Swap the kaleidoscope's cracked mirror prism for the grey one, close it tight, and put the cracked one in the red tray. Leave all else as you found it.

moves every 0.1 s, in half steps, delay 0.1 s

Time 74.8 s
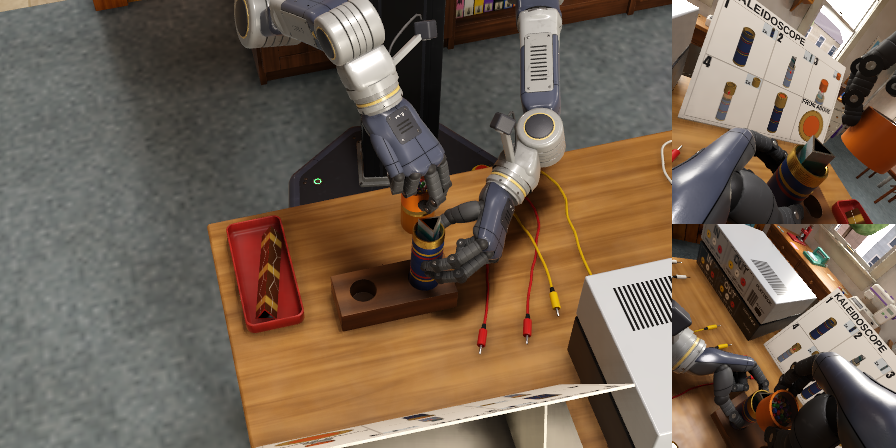C552 R518773478500600501563501422034t515522624i525570625m506570625r490542556l478542551e467762554 L522803475410537479478500598035t515479624i524430625m507428625r490457556l478458551e569775588

R510528489
R503528497
hold
R501502502
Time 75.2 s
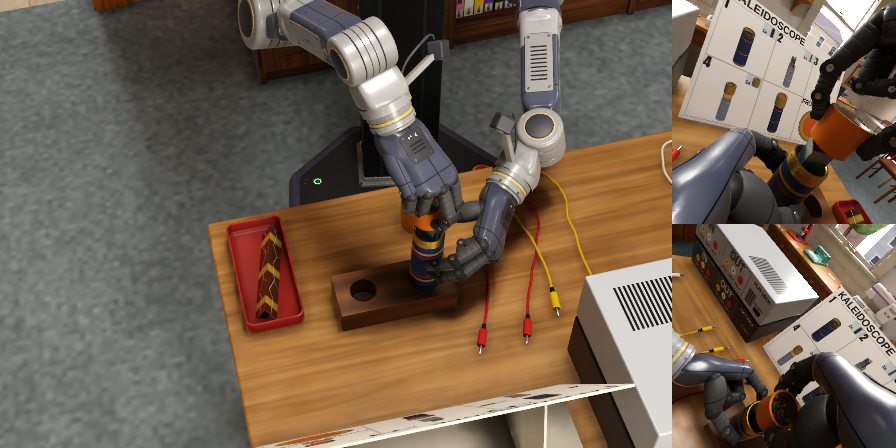C552 R521778475500600500563500422034t516522624i525570625m506570625r490542556l478542551e469761553 L522803475410537479478500598035t515479624i524430625m507428625r490457556l478458551e569775588

hold
hold
hold
R501502502
R501504502
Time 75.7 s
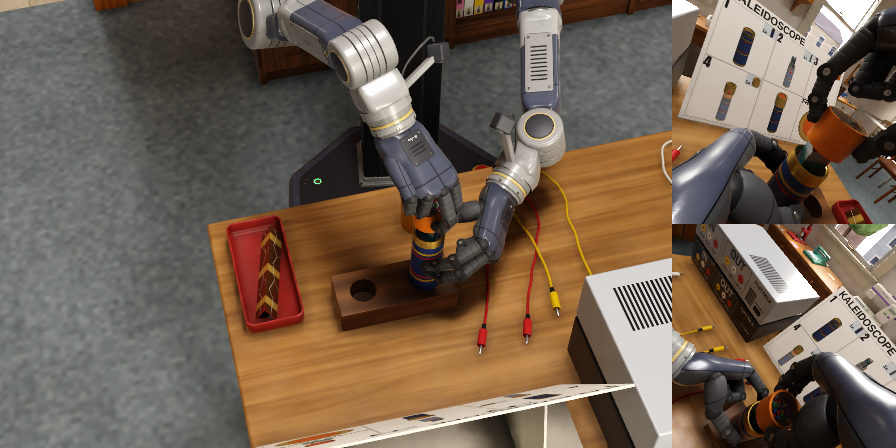C552 R521779475500600500563500422034t516522624i525570625m506570625r490542556l478542551e468762553 L522803475410537479478500598035t515479624i524430625m507428625r490457556l478458551e569775588

R501506502
R501506502
R501506502
R499506502
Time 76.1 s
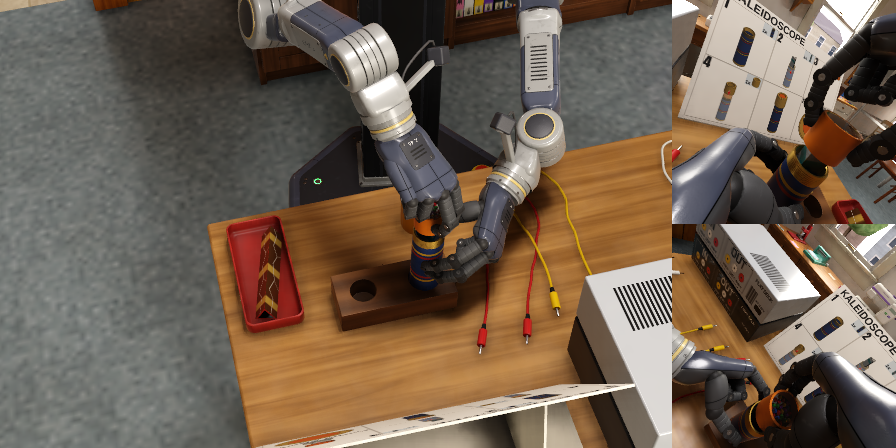C552 R522780474500600500563500422034t516522624i525570625m506570625r490542556l478542551e468762554 L522803475410537480478500598035t515479624i524430625m507428625r490457556l478458551e569775588

R499508502
R501510502
R501510502
R501508504
